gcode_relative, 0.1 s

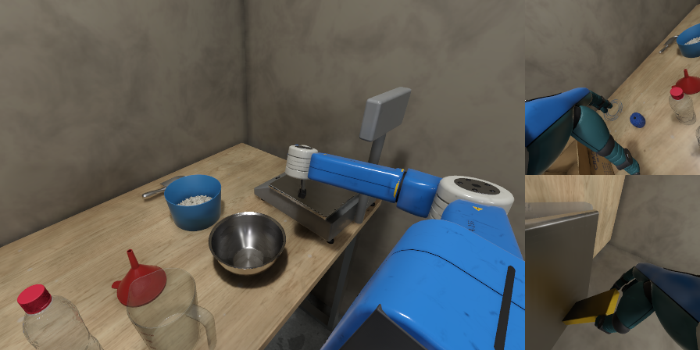R 540 -679 95, -7 -91 -40, 100 -8 0, 32, tips 15 15 124, 16 78 126, 6 45 63. L 460 192 282, 0 0 -100, -100 0 0, 96, tips 15 12 123, 21 -106 124, 4 -106 125. Base. Head -43 31. Camera 119 -63 482, 62 -58 -52, -68 -73 0

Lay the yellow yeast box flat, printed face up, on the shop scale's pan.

T1 G91 G1 X0.2 Y3.5 Z-5.6 A2.7 B-0.4 C0.0 S16.9
